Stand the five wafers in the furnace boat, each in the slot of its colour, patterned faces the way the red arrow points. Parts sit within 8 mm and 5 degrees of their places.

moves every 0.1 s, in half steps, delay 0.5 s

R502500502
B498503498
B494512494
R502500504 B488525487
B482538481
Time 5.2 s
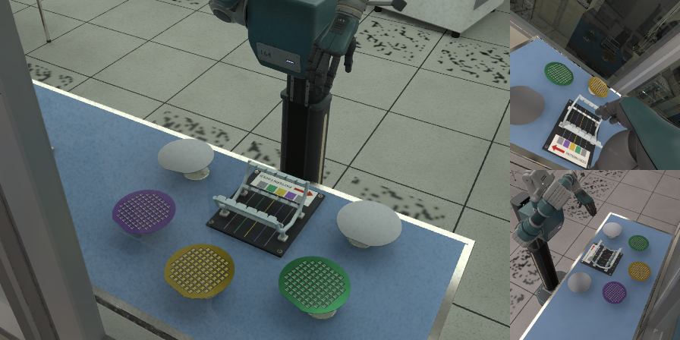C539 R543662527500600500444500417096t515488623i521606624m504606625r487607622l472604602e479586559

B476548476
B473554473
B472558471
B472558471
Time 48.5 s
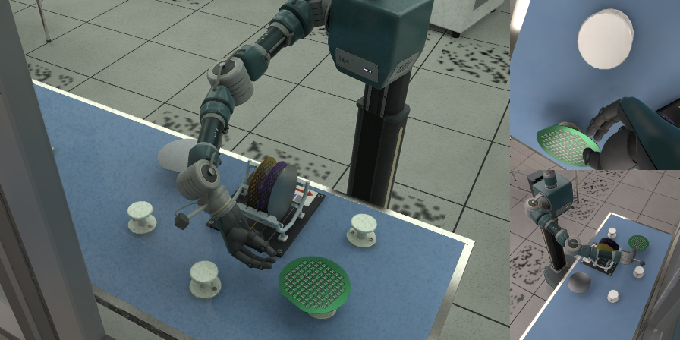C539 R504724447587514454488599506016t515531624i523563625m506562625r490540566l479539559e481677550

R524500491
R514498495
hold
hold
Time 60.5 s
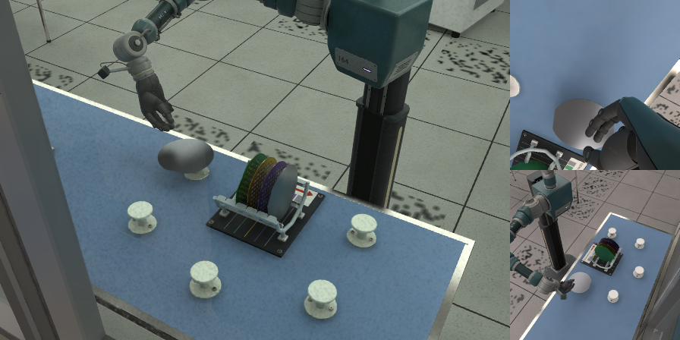C539 R437711553570530435477596519011t515533624i524560625m506560625r490540566l479539559e459648644

hold
hold
hold
R506512498
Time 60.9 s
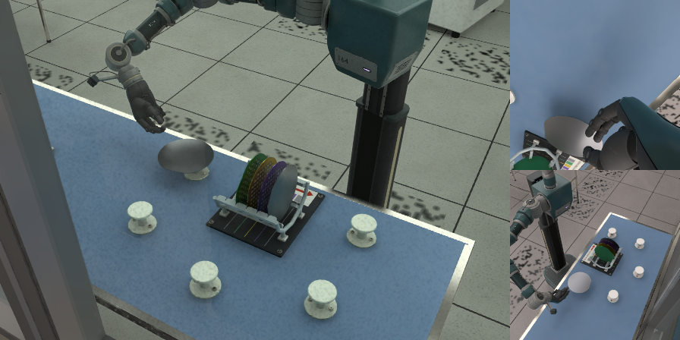C539 R430718561571514431490599510011t515533624i524560625m506560625r490540566l479539559e459653642

R508526496
R510536494
R512536492
R515534487
R519528485
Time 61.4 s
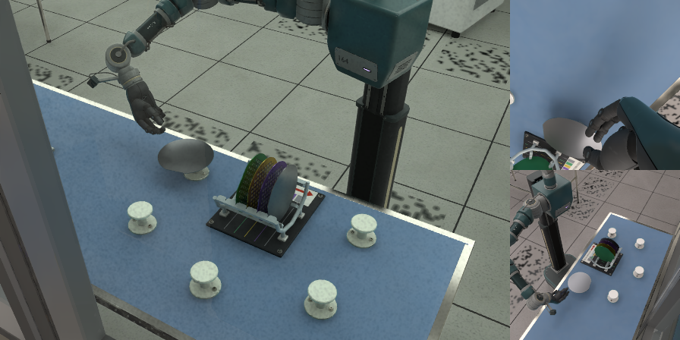C539 R430719561571514431489599509011t515533624i524560625m506560625r490540566l479539559e459653642

R523518481
R525508479
R523502481
R519498485
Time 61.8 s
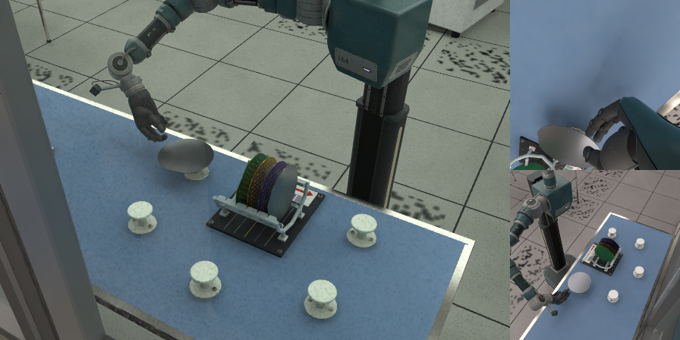C539 R431725560571514431490599509011t515533624i524560625m506560625r490540566l479539559e458656640

R512498492
hold
hold
hold
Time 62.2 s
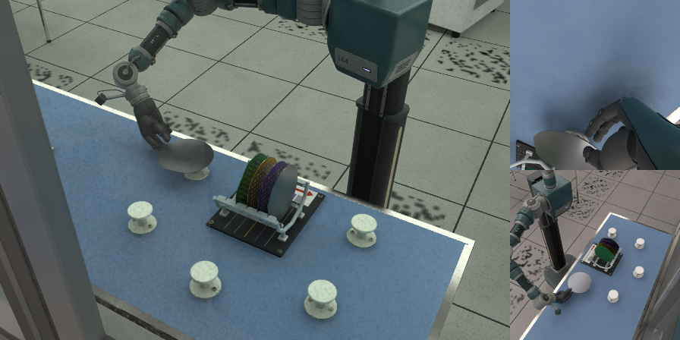C539 R435730556571514431489599509011t515533624i524560625m506560625r490540566l479539559e457657638

Rt500504500i500496500m500496500
hold
Ri499496500m500495500
Rt500503500i499496500m500495500
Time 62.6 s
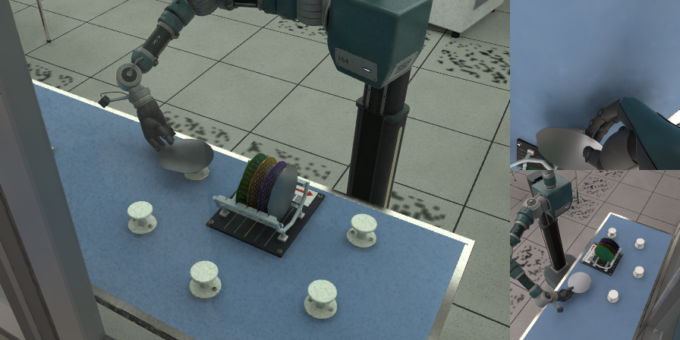C539 R437730554571514431489599510011t515533624i524560625m506560625r490540566l479539559e457657638

Rt500503500i500496500m500495500
Rt500503500i500496500m500496500
R504496500t499500500i500499500m500499500
R504492500t500506498i499498499m499497498
R504482500t501513495i498495497m499495496r500500497l500500497
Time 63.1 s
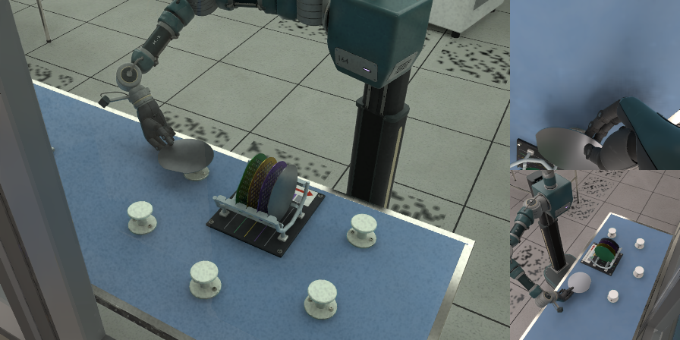C539 R437730554571514431489599510003t515537624i524556625m506555625r490540566l479539559e457657638

R504466498t502517494i498493497m499493496l501500497
R508446490504498506500t502515494r500500497
R513426481508496512500r500500497l501501498
R523414469515494517500m500493497l500500498
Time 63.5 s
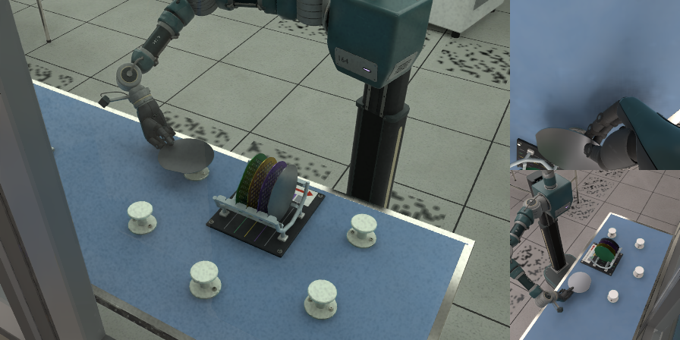C539 R437729554571514431489599510000t515538624i524553625m507552626r490540566l479539559e457657639

R532412459519494525500r500500497l500500498e500450496
R540418450523492531500r500500497l500500498
R546426446523494535500
R552434444526496537500r499501498l500501498
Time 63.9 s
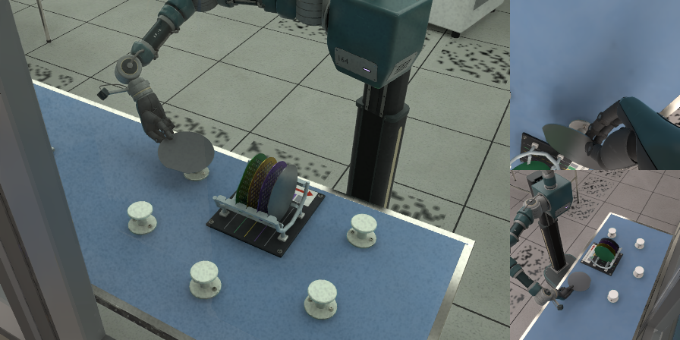C539 R438722553571517432487598511000t515541624i523553625m506552625r491540562l479539556e458655641

R556438444524496539500
R562440443524496541500
R566446443524498541500t501514494r500501499l500501499e497428428
R570450443524500543500
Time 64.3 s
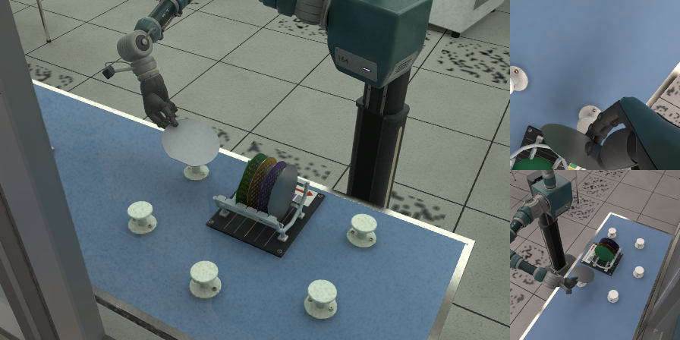C539 R444706545569540439468592524000t515540624i523552625m506552625r491540559l479540553e458645641

R572456443524500543500
R576460443522500545500r500502499
R578466445522500545500
R580472445520500545500e547424368
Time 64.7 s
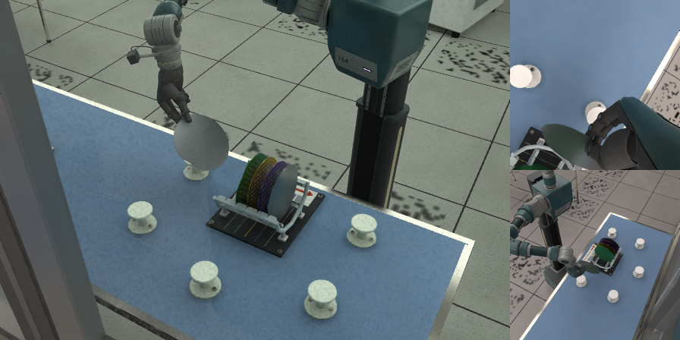C539 R455694534555567450444574537000t515540624i523552625m506551625r490541557l478541552e457635632

R582478447520500545500
R580486451518498545500
R574496455514498543500
R561508466509500536500
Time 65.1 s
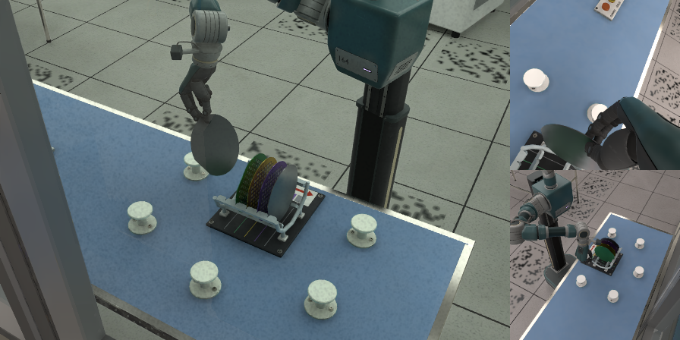C539 R468687523530588463425546547000t515540623i523552625m506551625r490542556l478542551e459618612

R545522476507500526500
R528522489505500516500
R514512495
R504502500
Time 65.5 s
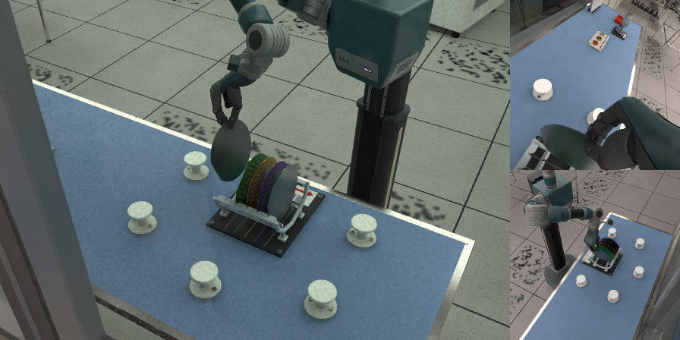C539 R483684513501597475415513550000t515540623i523552625m506551625r490543556l478542551e470604584

hold
hold
Rl501499501
hold
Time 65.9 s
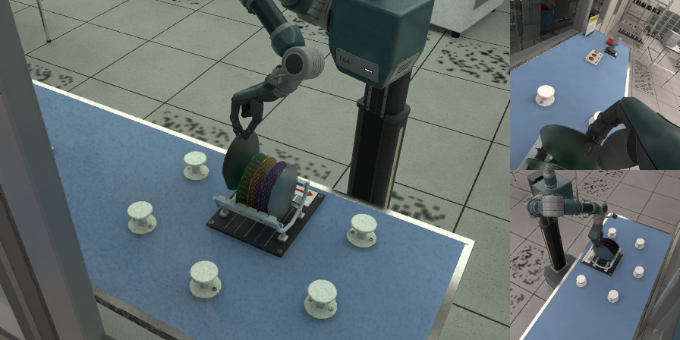C539 R490687508484597480414497551000t515540623i523552625m506551625r490543556l478542551e481603567

hold
Rl501499501
hold
Rl501499501
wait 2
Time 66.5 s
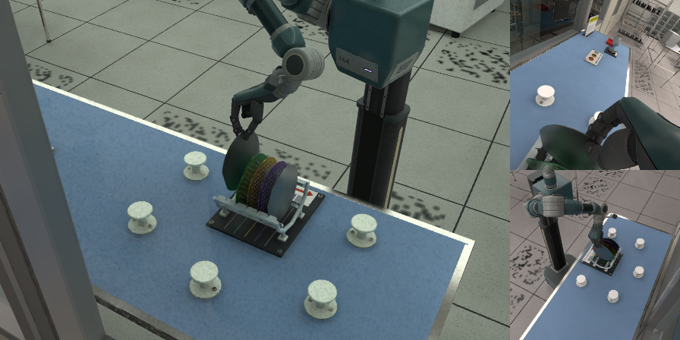C539 R490687509485597479414497551000t515540623i523552625m506551625r490543556l479541552e482603566

hold
R506508500502498504500
R506516498502494506500
R508522496504492508500
R506522498504492508500
R506522498
R504522500e494522488
R504524500500498500500e486528491
R502524502e482530495
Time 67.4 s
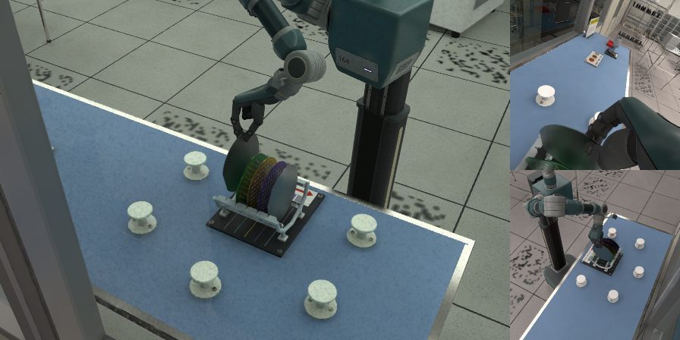C539 R490689508483597480413495549000t515540623i523552625m506551625r490543556l479539553e482604564

R502522502498498496500
R502520502496498492500
R502518502496498492500
R502516502498498494500
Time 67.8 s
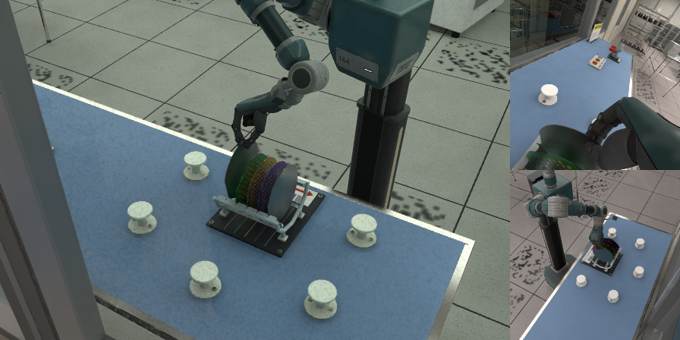C539 R491694508480596481412491546000t515540623i523552625m506551625r490543556l479539553e483606561

R504514500e488518500
R504510500e486522499
R502506500
R502502500
